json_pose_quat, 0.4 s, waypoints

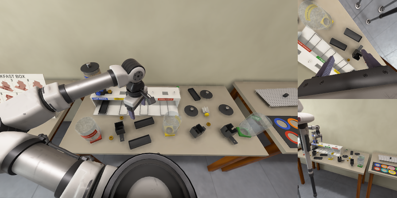R 572 55 288, 0 -1 -100, -88 48 -1, 84. Base. Head 1 49. Camera 248 1 734, 66 1 -75, 1 -100 0
{"arm": {"position": [0.572, 0.055, 0.288], "rotation": [0.001, 0.509, -0.861, 0.003], "gripper": 0.084}, "base": [0.000, 0.000, 0.000], "head": [0.009, 0.848]}

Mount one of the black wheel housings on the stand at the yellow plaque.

{"arm": {"position": [0.584, 0.142, 0.178], "rotation": [0.003, 0.688, -0.726, 0.005]}}
